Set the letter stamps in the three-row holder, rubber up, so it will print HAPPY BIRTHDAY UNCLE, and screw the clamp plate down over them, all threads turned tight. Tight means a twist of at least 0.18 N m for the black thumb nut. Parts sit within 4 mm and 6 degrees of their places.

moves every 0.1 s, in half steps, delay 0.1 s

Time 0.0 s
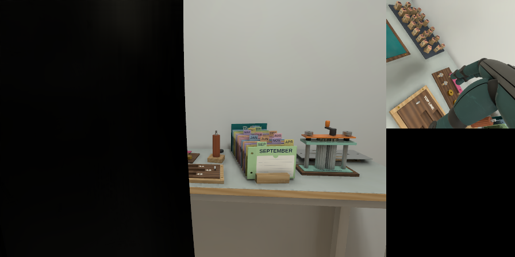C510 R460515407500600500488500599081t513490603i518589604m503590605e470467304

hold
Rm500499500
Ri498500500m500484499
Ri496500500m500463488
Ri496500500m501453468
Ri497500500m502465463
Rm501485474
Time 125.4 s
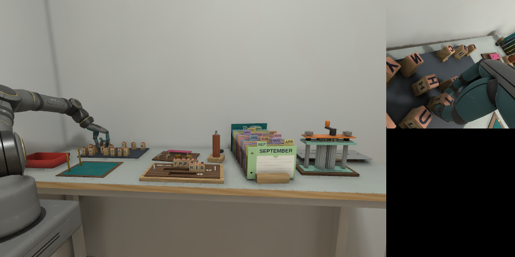C510 R390564489500600500597500523008t513525604i513554606m505537563e357506403

Rt500506498i501493497m500500497
Ri501493497
Rt501509498i501493498
Rm500500497
hold
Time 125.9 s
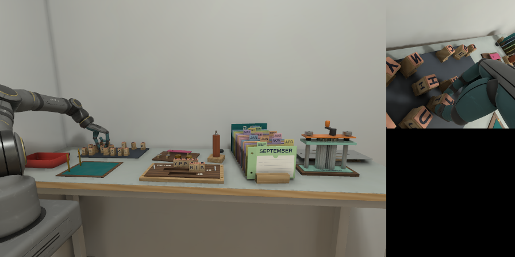C510 R390564489500600500597500523006t513525604i513552605m505537560e357506403

Ri501492498m500500497
hold
Rt500507498m500500497
R502496500
R502474500
R502452500500498500500m500501498
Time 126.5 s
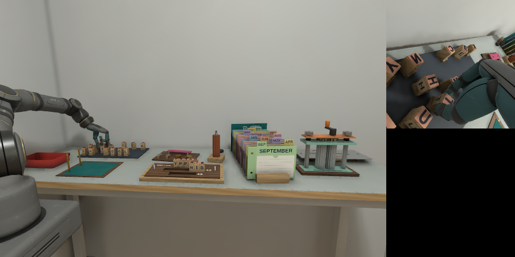C510 R390564489500600500597500523006t513526604i513552605m505537555e357506403

R502440498500482500500
R502446496500462500500
R502462496500440500500
R502478496500428498500
R502492494500422500500
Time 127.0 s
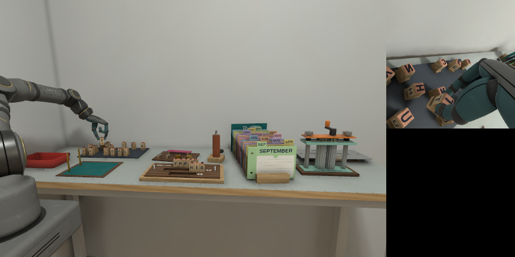C510 R390553489500600500590500543007t513526604i513552605m505538553e358497398

R502500494500422500500
R502506496500422500500
R504508496500422500500
R502508498500422500500
R502508498500420500500
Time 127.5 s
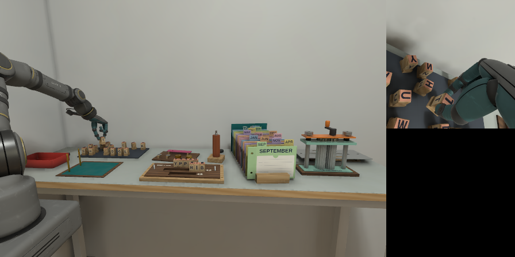C510 R390553488500600499548500588007t513526604i513552605m505538553e369483390

R502506500500420500500
R504506500500420500500
R502506500500422502500e577498513
R502508500500422502500
R502508500500420502500
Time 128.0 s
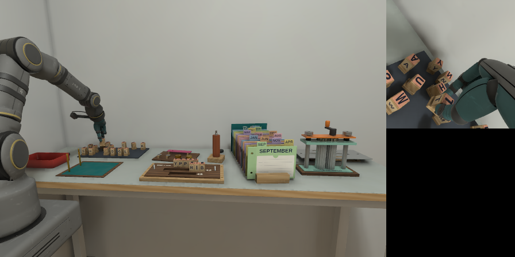C510 R391555487501600499487501599007t513526604i513552605m505538553e389477390

R502510500500420502500
R502512500500420502500
R502516500500424500500
R502526500500444500500
R500532500500466500500
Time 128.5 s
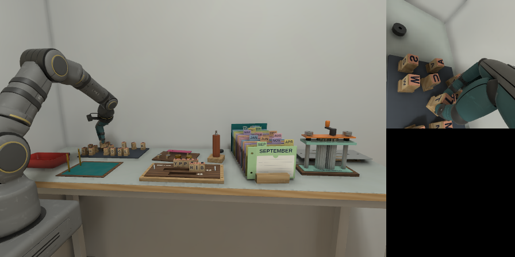C510 R391558488501600500431501572007t513526604i513552605m505538553e401483398

R500526500500486502500
hold
hold
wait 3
R500500498
hold
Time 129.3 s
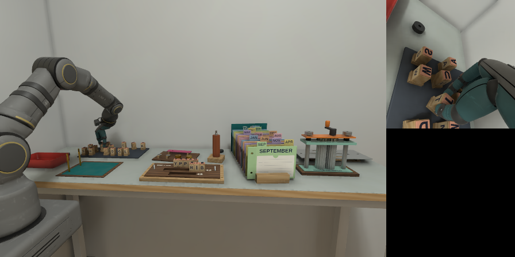C510 R391562488500600500421500561007t513526604i513552605m505538553e404487402

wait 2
R498502500500502500500
R498504502500504500500
R498506502500506500500
R500508502
R500506500500504500500
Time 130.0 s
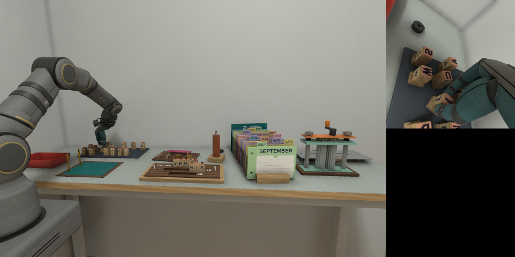C510 R390563488500600500422500563007t513526604i513552605m505538553e403487401

hold
hold
hold
Rt501504499i501496499
Rt501500500i500499500
Rt500499500i500501500
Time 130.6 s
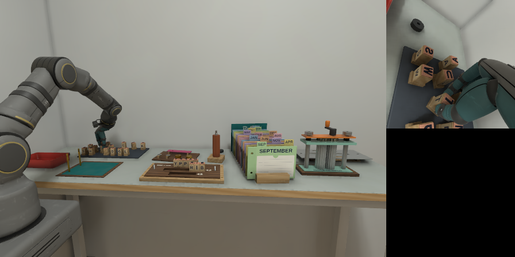C510 R390564488500600500423500564007t513526604i513552605m505538553e403487401

Rt500498500i500502500
Rt500498500i500502500
Rt500497500i500503500
Ri500504500m500500502
Rm500499505
Rm500498506
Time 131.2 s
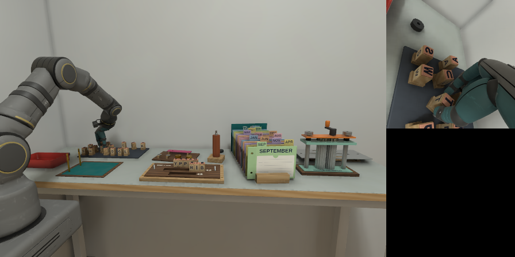C510 R390564488500600500423500564013t513522604i513556606m505538553e403487401

Rm500499506
Rm500500502
Rm500500502
R502498500m500500502
R502496500
R500484500500502500500
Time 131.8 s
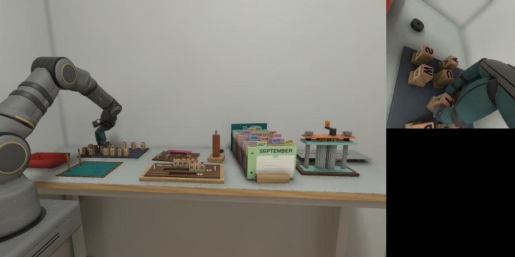C510 R390564488500600500423500564014t513521604i513558606m506536561e403487401

R500466500500504500500
R500460500500520500500
R502466500500542500500
R500478500500560500500
R500484500500568500500
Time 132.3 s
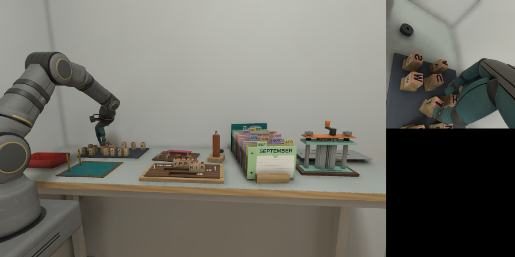C510 R390558488500600500432500573014t513521604i513558606m506536562e401483398

R500488500500572500500
R502490500502572500500
R502490500500572500500
R502490500500570500500
R502494502500570500500
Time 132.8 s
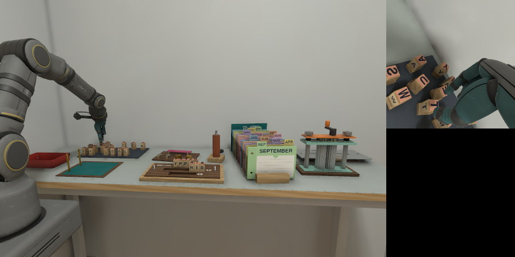C510 R390555488500600500481500598014t513521604i513558606m506536562e391477391

R502498504500572500500
R502504504500572500500e408528503
R502508502500572500500
R502508502502566500500
R500508500502556500500
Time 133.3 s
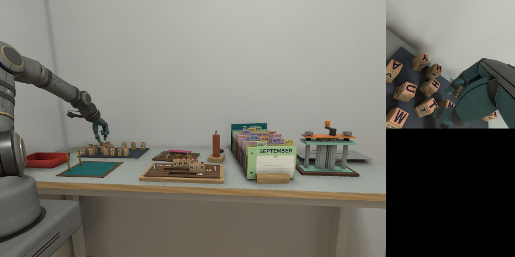C510 R391555488500600499537501593014t513521604i513558606m506536562e373481390

R500506500502538498500
hold
R502502500500506500500
hold
hold
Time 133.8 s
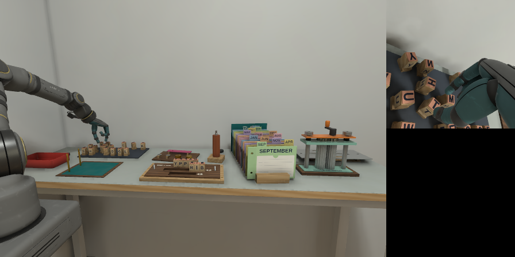C510 R391556488501600500561499579014t513521604i513558606m506536562e364487392

hold
R502516500500502500500
R502532498
R502538498
R502532498
R502520500
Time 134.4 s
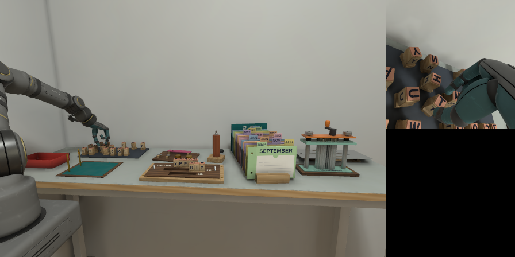C510 R391561488500600500562500579014t513521604i513558606m506536562e363489393

hold
hold
hold
Rt500503500i500496500
Rt500505500i500494500
Ri500494500
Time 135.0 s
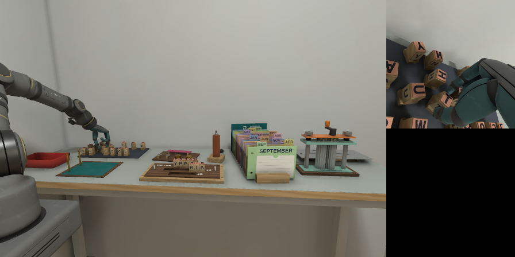C510 R391564488500600500562500579013t513522604i513558606m506536562e362489394

Rt500504500i500493500
Rt500501500i500497499
Rt501504499i501494498
Rt501508498i502492497m500500497
Ri501493498
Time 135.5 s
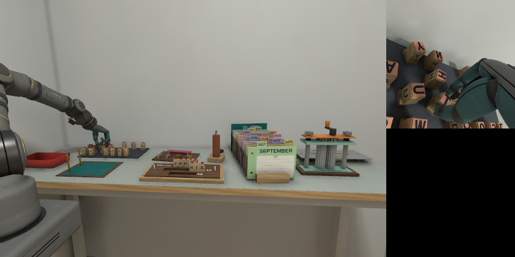C510 R391564488500600500562500579007t513524605i513552606m506536562e362489394

Rt500509498i501492498
Rm500500497
hold
hold
R502474498t501508498m500500497
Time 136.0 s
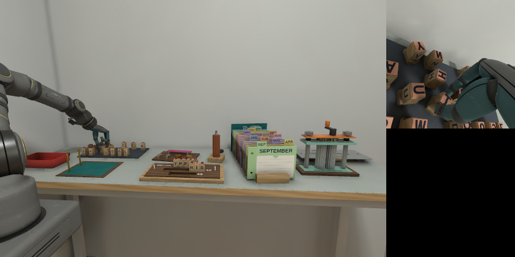C510 R391564488500600500562500579006t512525605i513552606m506536558e362489394

R508448495
R533436480500498500500
R561446462498494500500
R586466446498490500500m500501499
R597484437500488500500
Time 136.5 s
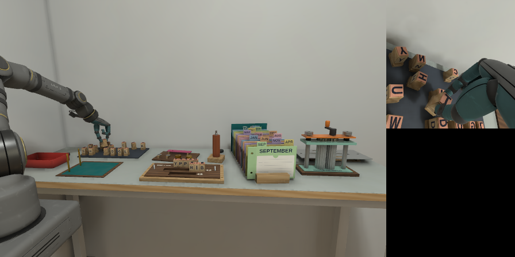C510 R396554485500600500561500580006t513525605i513552606m506537555e366483389

R601496435500488500500
R601500435500486500500
R603500435500484500500
R603500435500482500500
R601500435498482500500
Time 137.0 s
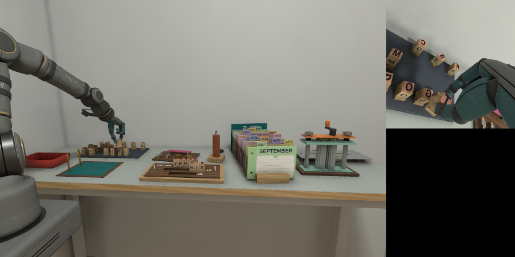C510 R418552470500600500552500586007t513525605i513552606m506538554e382473380

R601498435498482500500
R601498435498482500500
R603498433500482500500
R603500433500480500500
R603500435500480500500
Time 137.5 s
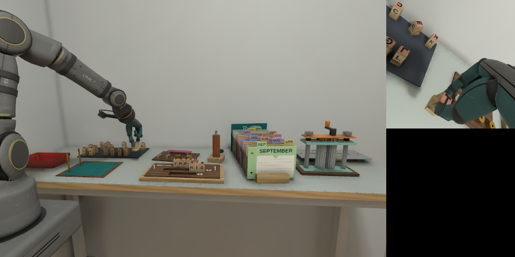C510 R442552455500600500539500592007t513525605i513552606m506538554e397469371

R603500435498480498500
R603500435498482498500
R603500435500482498500
R601500435500484500500e540518535
R601500435500484500500
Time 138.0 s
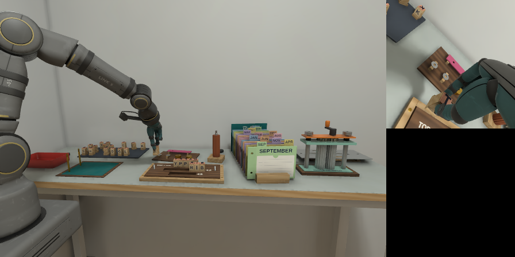C510 R465552440500600500524500597007t513525605i513552606m506538554e404470374

R599502437502486498500
R593512438510488497500
R580522444522490496500
R555536460526492496500
R530542476524494496500
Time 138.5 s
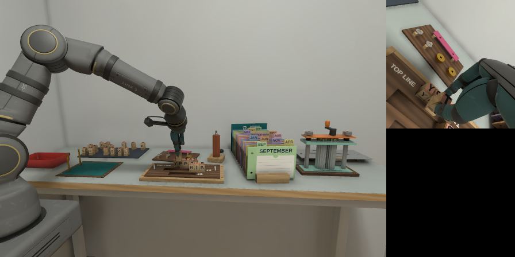C510 R487554426501600506514493599007t513525605i513552606m506538554e417476380

R511532491516498497500
hold
hold
hold
hold
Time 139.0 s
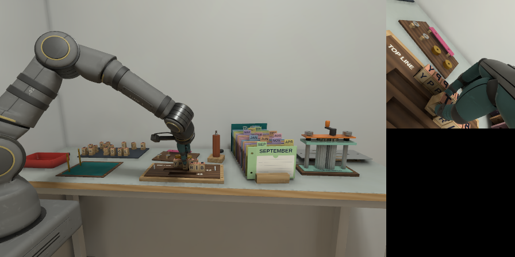C510 R491560423503598519511481598007t513525605i513552606m506538554e423479379

hold
R498500502
R498502504500498500500
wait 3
R504502498500502502500
R510504499498504502500
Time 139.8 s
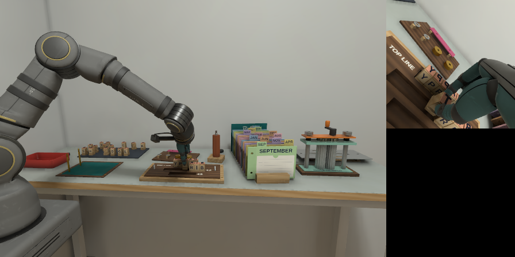C510 R491560423502598519510481598007t513525605i513552606m506538554e423479380

R510506499498504502500
R506506500
R502504498496502502500
R500502498492502501500
R500504500484500501500
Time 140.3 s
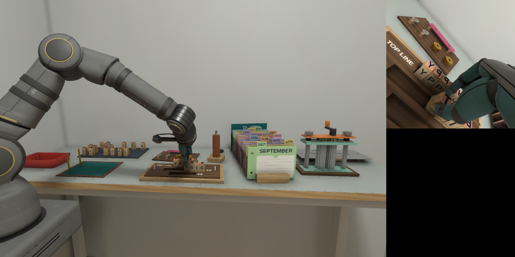C510 R492561423501599516513484598007t513525605i513552606m506538554e424480380

R502506506478500502500
R501508510478500502500t502509498i501493498
R501508510480500503500
R501506508
R502502504494500500500
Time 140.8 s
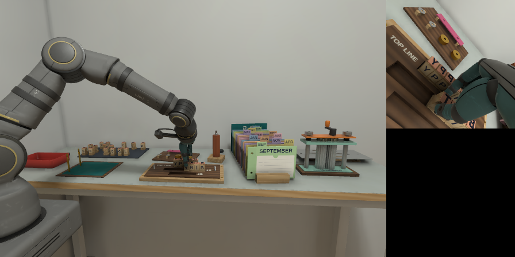C510 R492563423499600501513499599006t513526605i513552606m506538554e423481384

hold
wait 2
Rt500504499i500496499
R500500500t499500500i500499500
Rt500499500i500501500
Rt500499500i500502500
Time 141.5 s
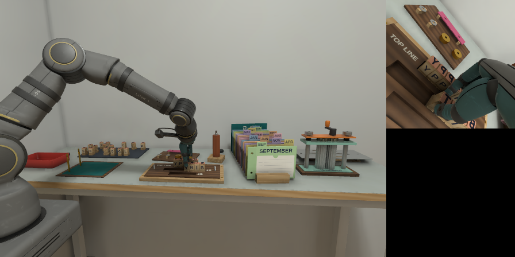C510 R493563424500600500513500599008t513525605i513553606m506538554e423482384

Rt500498500i500502500
Rt500497500i500503500
Ri500503500m500500501
Rt500499500m500501503
Rm500500505
Ri500500499m500500505
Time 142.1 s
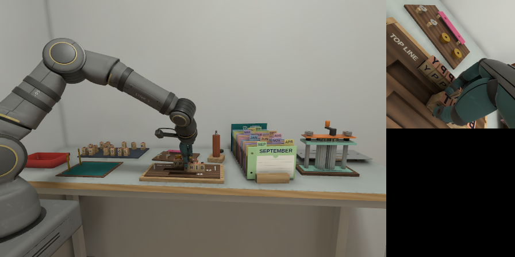C510 R493563423500600500513500599013t513522605i513557606m506538555e423482384

Rm500500502
Rm499500502
hold
R500498500
R496484502m500500501
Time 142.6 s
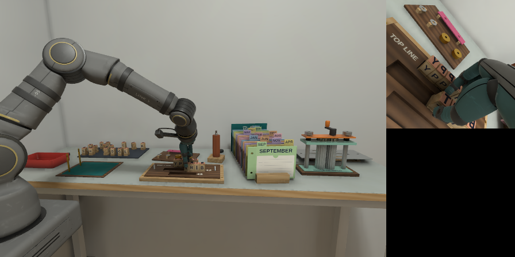C510 R493563424500600500513500599013t513522605i513557605m505537560e423482384

R492456505500498500500m500500501
R470446522500492500500i500499500
R439454544500482498500m500500501
R411474564498474498500
R399488573498468496500m500499501
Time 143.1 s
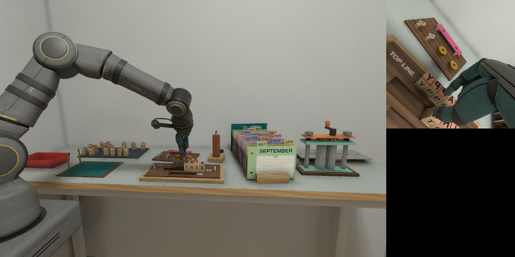C510 R487555427500600500508500600013t513522605i513556605m505537561e419478382

R396496575500464496500
R394500577500458496500
R394500575500456496500
R394500575502454496500e473500514
R394500575502452496500
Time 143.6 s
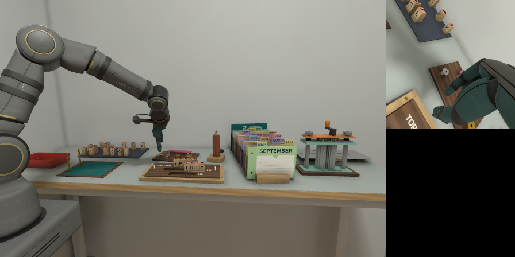C510 R464554444504600500479501598012t513522605i513556605m505536562e410475381

R396500575502450494500
R396500575502450494500
R396500575504450496500
R396500575504450496500
R397498573506450496500
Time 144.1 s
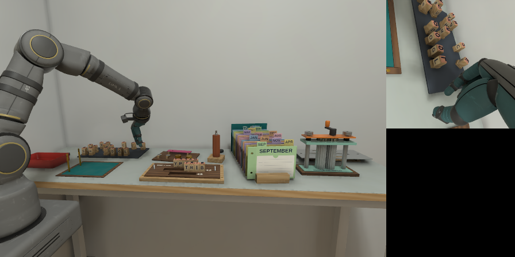C510 R439554461508600504443501582012t513522605i513556605m505536562e405476386

R397500573506452496500
R397500573506454496500
R396500575504456498500
R396500575504458498500
R397500573504460498500
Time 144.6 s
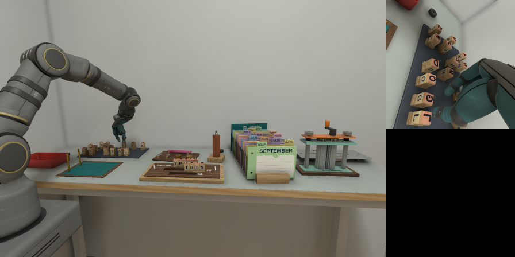C510 R415554479508599511416501554012t513522605i513556605m505536562e402482396

R397500573506464498500
R407506566504472500500
R426516553504478500500
R451518535502486500500
R477510518
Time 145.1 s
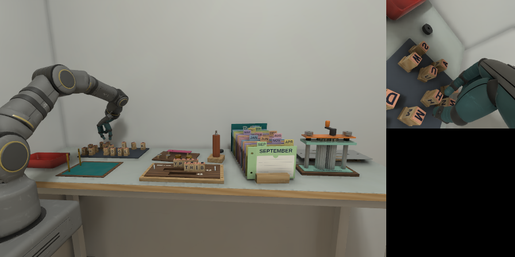C510 R392555494505599515405501530012t513522605i513556605m505536562e399494408

hold
R500500500
hold
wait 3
R504498498
hold
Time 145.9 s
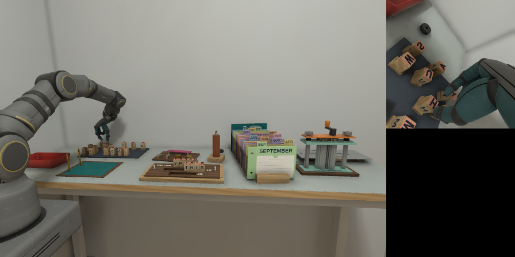C510 R389557497505599516404500527012t513522605i513556605m505536562e398496410

hold
hold
R502516500t500499499i500502500e494506504
R502530500502498500500
R500538500
R502532500
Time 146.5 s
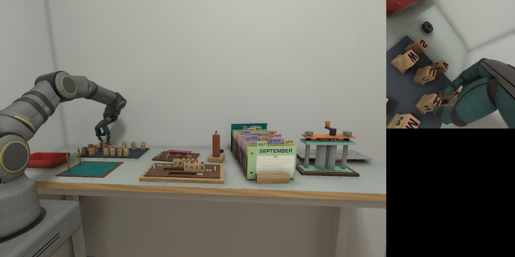C510 R390559497505599516404500527013t513521604i513557605m505536562e397497410

R502520500
hold
R500500500
hold
hold
hold
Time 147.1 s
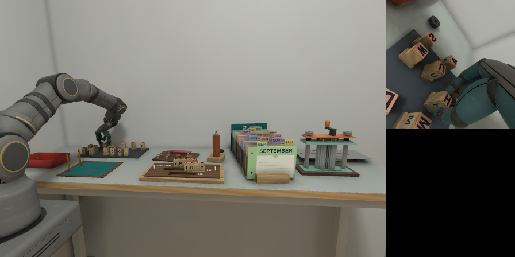C510 R390564497505598517404500526014t513521604i513558605m505536562e398498411

Rt500502500i500499500
Rt500504500i500496500
hold
Rt500503500i500496500
Rt500503500i500496500
Ri500496500
Rt499500500i500499500
Rt500504499i500496498m500500499
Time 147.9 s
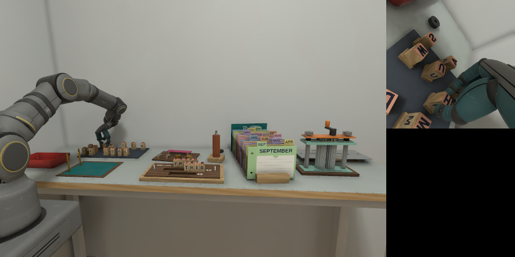C510 R390564497505598517404500526007t513525604i513553606m505536562e398498411

Rt501506498i501494498m500500497
hold
Rt501507498i501494498m500500497
Rt500506499m500500497
hold
